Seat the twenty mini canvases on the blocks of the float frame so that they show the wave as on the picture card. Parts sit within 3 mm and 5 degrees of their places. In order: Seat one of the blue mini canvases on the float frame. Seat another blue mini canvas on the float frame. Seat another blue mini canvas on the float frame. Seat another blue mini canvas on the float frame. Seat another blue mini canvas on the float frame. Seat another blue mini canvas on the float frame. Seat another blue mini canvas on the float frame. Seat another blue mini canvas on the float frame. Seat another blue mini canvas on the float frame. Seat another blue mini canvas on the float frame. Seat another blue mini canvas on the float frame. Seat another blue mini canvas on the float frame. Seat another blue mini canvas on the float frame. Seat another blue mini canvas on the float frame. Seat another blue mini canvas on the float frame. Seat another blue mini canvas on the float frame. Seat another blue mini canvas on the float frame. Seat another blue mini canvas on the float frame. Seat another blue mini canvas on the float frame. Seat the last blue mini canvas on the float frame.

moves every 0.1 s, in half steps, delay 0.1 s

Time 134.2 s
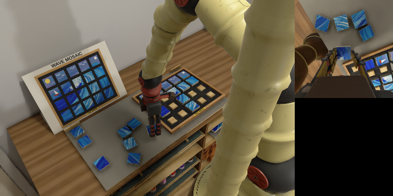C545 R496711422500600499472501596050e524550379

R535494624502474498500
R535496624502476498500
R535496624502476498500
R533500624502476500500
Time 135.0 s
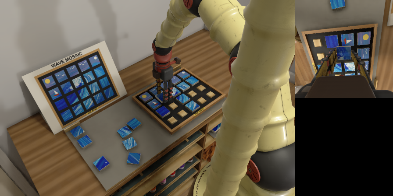C545 R509713471500600499442501581050e533564403

R508508527502496498500
R501502508502498500500
hold
hold
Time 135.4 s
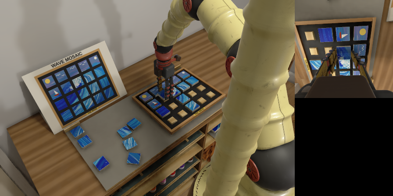C545 R510715476501600499439501579050e534569407

hold
R502498498
hold
R502498496
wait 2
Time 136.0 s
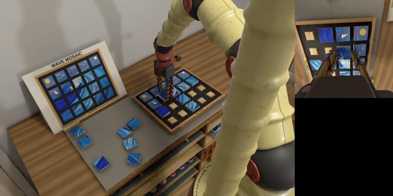C545 R510715476501600499439501579050e534569407

hold
R502504500
R504512500
R504518498
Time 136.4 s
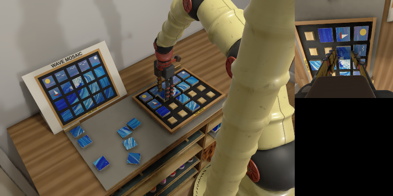C545 R510716476501600499439501579050e534569407

R502518498
R502516498
R502514498
R502510498
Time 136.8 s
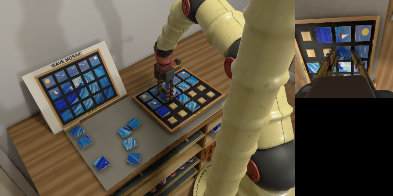C545 R510720476501600499439501579050e533572409

R502506498500500500510
R502504498
hold
hold
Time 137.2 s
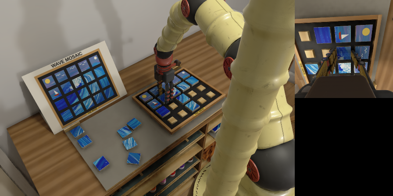C545 R510721476501600500439501579050e533573410

R502498498
R502496498500500500496
hold
hold
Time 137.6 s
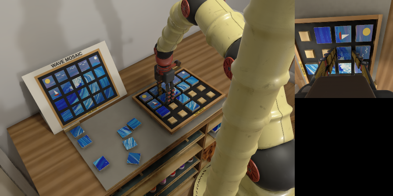C545 R510722476501600499439501579060e533573410

hold
hold
hold
R502494500
hold
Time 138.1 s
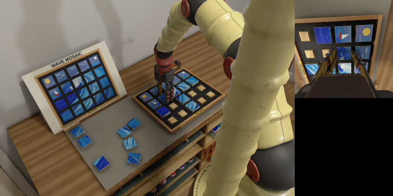C545 R510722476501600499439501579053e533573410

hold
hold
R502480498
R500462498
